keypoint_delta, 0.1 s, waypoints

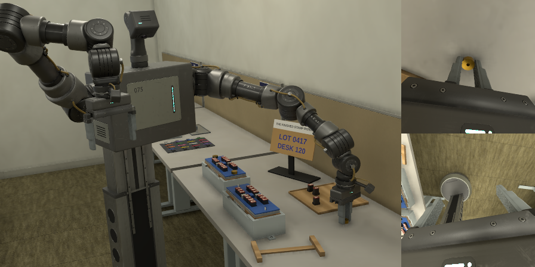R -256 322 1198, 0 100 0, -79 0 -61, 110. L 459 735 1485, 0 100 0, -80 0 -60, 24. Base. Camera 750, -2 26 97, 100 6 0

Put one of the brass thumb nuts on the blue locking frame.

R499499500 L500487500508500507492500495 B500500500
